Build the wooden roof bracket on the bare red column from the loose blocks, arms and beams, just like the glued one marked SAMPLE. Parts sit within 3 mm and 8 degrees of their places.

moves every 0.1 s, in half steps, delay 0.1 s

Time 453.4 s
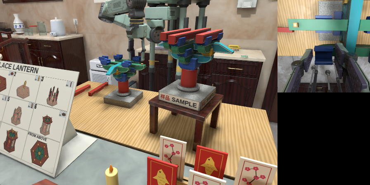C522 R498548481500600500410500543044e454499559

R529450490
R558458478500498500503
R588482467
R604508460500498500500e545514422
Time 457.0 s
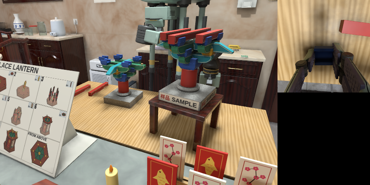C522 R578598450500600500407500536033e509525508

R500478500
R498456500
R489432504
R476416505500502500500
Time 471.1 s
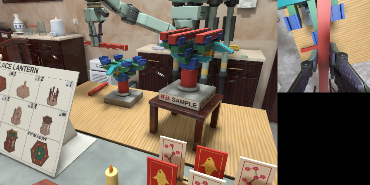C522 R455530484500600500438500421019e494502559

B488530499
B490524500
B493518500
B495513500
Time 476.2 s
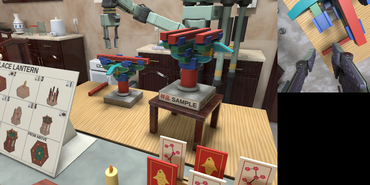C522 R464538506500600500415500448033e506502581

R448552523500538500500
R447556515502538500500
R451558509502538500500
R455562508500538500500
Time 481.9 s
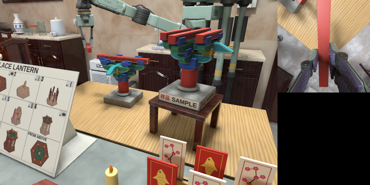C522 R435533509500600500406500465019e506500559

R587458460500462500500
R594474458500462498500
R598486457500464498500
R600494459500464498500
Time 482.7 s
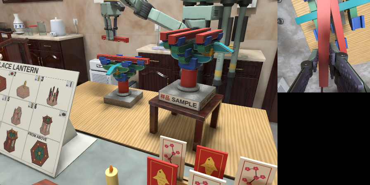C522 R470525494499600500435499424019e508495570

R559560475498468498500
R532560487498478498500
R513552495498488498500
R502528498500496498500
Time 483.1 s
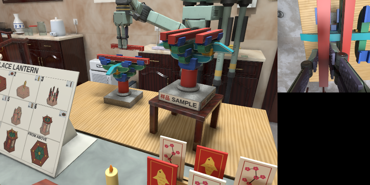C522 R483535488499600500454500411019e506500572

R500510500
hold
hold
R500506500
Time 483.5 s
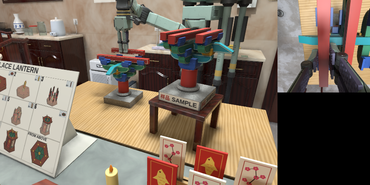C522 R483539488500600500456500410019e505502573

R500514500
R498518500
R498518500
R500516500
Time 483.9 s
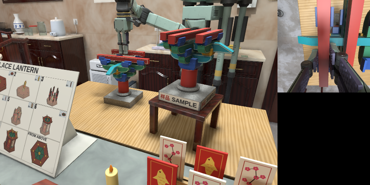C522 R483541488500600500456500410019e504503573

R500514500500500502500
R500514500
R500512500
R500508500
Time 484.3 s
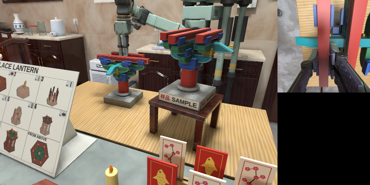C522 R483544488499600500456500410019e504504574

hold
hold
R500502500500500500514
R500502500500500500511
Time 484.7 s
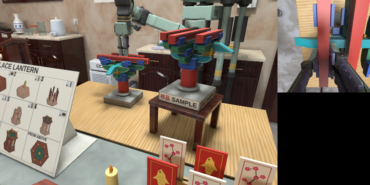C522 R483545488499600500456500410019e504505574

hold
hold
hold
hold
R500488500
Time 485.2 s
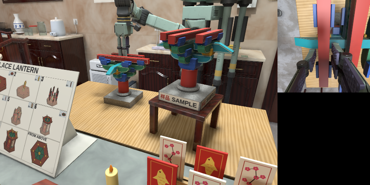C522 R483546488499600500456500410030e504505574

R500468500
R515450499
R539440499
R567448495500500500506
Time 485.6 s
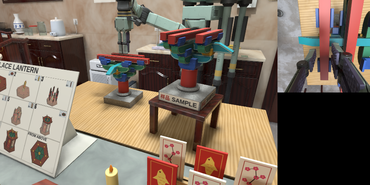C522 R485538488499600500456500410030e505502573

R592466492
R607488490500502498500
R612504485
R608522476500502498497
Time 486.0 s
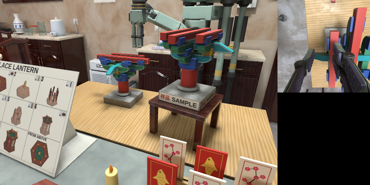C522 R504533487499600500455499411036e507497573

R600540465
R588556457
R575568449
R564576445
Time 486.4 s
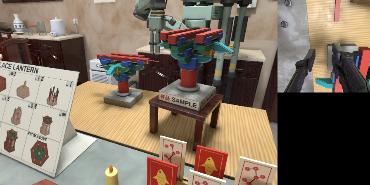C522 R523541479499600500455500411033e507496568

R553582440
R547586437
R543588438498502500500
R541588440
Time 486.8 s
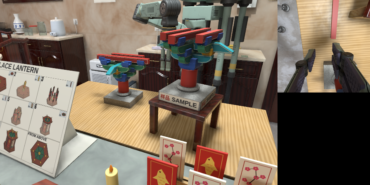C522 R535560465499600501454500411033e506503550

R538590441
R533590446
R526588457
R519580470498502500500
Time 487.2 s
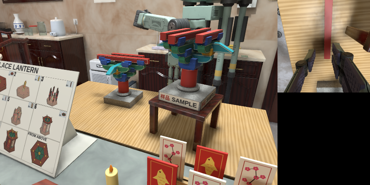C522 R543579455500600501454501411033e507511537

R508562483
R501540494
hold
hold
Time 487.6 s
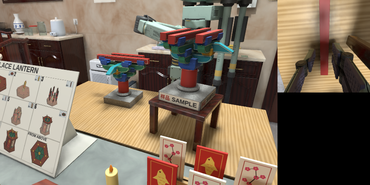C522 R544588453500600500453500412033e507515534

R500500500
hold
hold
R500512498
R500524498
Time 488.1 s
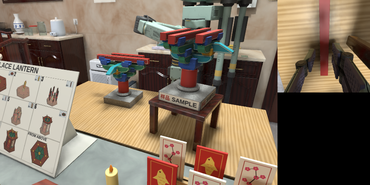C522 R544588453500600500453500412033e507515534

R500534498
R498534500
R500528500
R500520500500500500477
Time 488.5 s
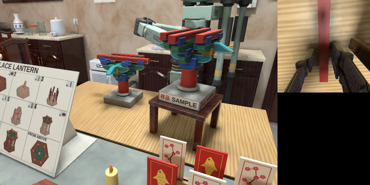C522 R544594452500600500453500412033e506518533

hold
R500504500
hold
hold
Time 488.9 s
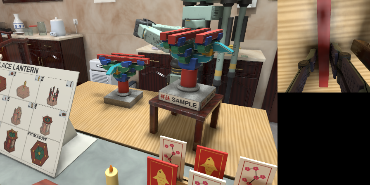C522 R544597452500600500453500412023e506520533

hold
R500498500
R500480500
R500456500
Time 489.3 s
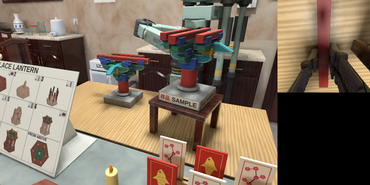C522 R544597452500600500453500412019e506520533

R500428500
R500410500
R498402500
R498408500500498500500
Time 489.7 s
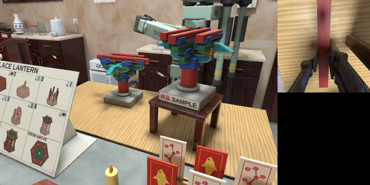C522 R544581452500600500453500412019e508511535

R500442500
hold
hold
hold
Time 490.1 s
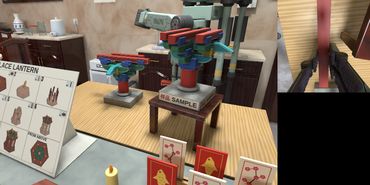C522 R544571452500600500454499411019e508507536

R500500500
hold
R498488500
R498468500
R496444499
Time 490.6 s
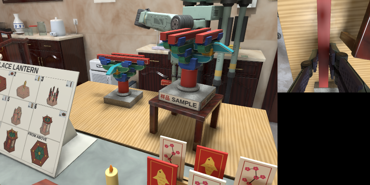C522 R543570452500600500454500411019e509507536

R494424499
R487406495
R479394493502498500500
R465398490
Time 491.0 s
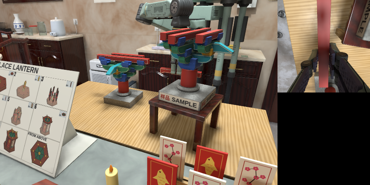C522 R541553452500600499454499411019e511501537

R450402485
R431420480500500500500
R414446474500498500500
R399470475
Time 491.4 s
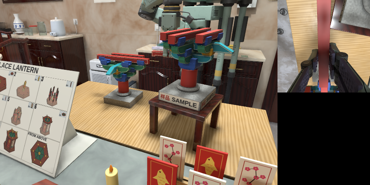C522 R530535448500600500455500411019e514495535

R392488479
R387496491
R386498505
R386498523500498502500
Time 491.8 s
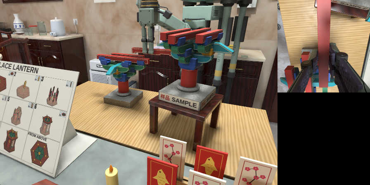C522 R508531445501600500455501410019e515496531

R391498539
R396498550
R400500559
R408508561
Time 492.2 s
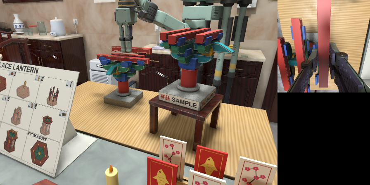C522 R484531455500600500456500410019e512498535

R417522557500498502500
R440534540
R468540521
R490534506
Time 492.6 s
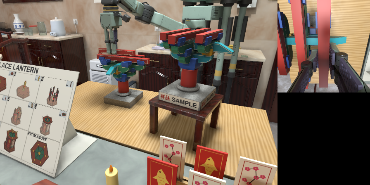C522 R471537463500600500457500410019e509501542

R498518502
hold
hold
hold
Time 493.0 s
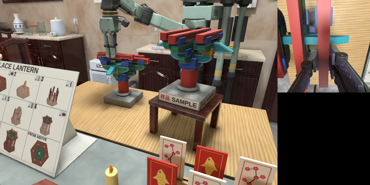C522 R471539463499600500457500410019e508503542

R500506500
R500514500
R500518500
R500518500
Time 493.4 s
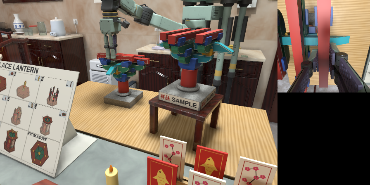C522 R471541463499600500457500410019e508503543

R500516500
R500514500
R500514500
R500512500
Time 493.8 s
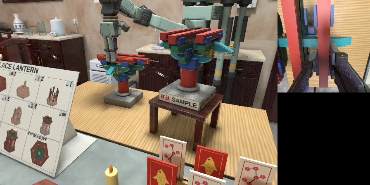C522 R471544463499600500457500410019e507505544

hold
R502502500
hold
hold
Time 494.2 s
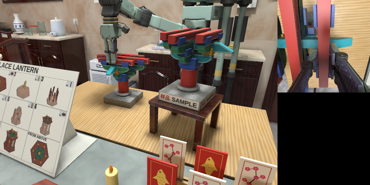C522 R471545464499600500457500410019e506505544

R498500500500502498500
R500500500500502498514
R500500500500500500511
hold
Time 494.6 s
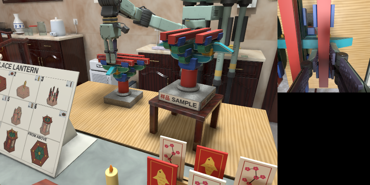C522 R471546463500600500457500410025e506505544

hold
R500498500
R500486500
R500468500
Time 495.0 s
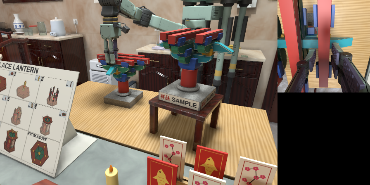C522 R471545464500600500457500410030e506505544

R505446503
R510434509500500500530
R521424517
R527420525
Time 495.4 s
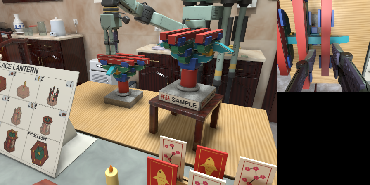C522 R473532465500600500457500410037e509499543

R533422528
R531434528
R526450520
R517462516
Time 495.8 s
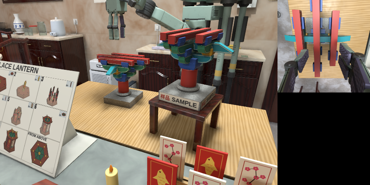C522 R479519470499600500457500410060e511493547

R510480509
hold
hold
R500500500
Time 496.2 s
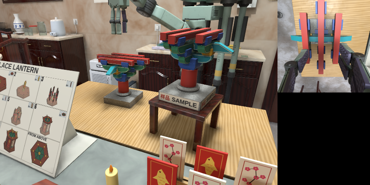C522 R481515472500600500457500410060e512491548

hold
hold
hold
hold
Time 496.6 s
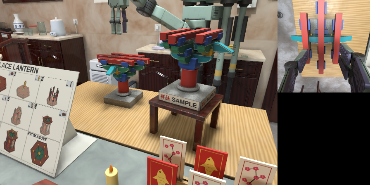C522 R481515472500600500457500410060e512491548

hold
hold
hold
hold
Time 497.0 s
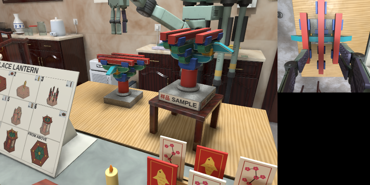C522 R481515472500600500457500410060e512491548

done
